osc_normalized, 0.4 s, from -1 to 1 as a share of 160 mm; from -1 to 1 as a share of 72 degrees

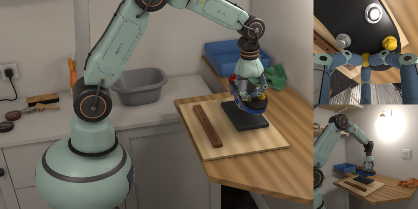R 498 84 1049, 1 -1 -100, 46 -89 1, 11, tips 0 -14 132, 12 6 132, -12 7 132. Base. Camera 184 -1139 1690, 0 89 -46, 100 -4 -7

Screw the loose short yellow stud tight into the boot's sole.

[0.000, 0.000, 0.004, 0.000, 0.000, 0.000, 0.71, 0.000, -0.033, 0.004, 0.021, 0.012, 0.003, -0.031, 0.018, 0.003, 0.000, 0.000, 0.000]
